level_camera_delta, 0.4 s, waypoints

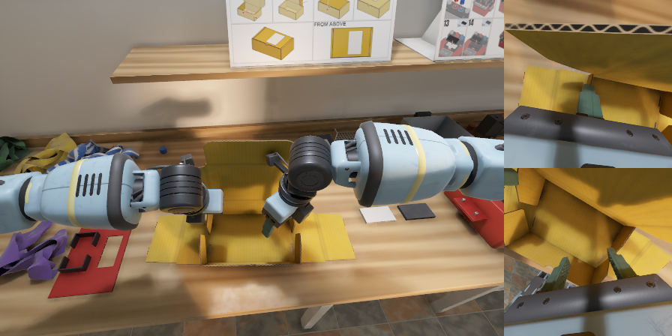R 62 467 281, -16 98 7, 73 7 68, 69. L -118 487 331, 1 90 43, 100 -1 0, 0. Base. Head 0 46. Camera 570, 0 71 70, 100 0 0

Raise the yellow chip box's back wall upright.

R519492492500466491500 L499512503499500501500 E500500
